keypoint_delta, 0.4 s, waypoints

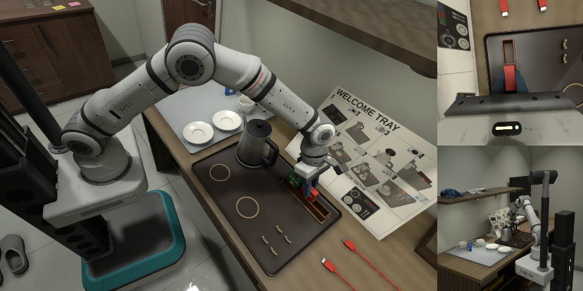R 329 613 354, 19 94 -28, -83 0 -56, 21. Base. Camera 682, 4 76 65, 100 -6 0

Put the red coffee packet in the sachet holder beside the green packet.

R500502500497500498504500503 B500500500
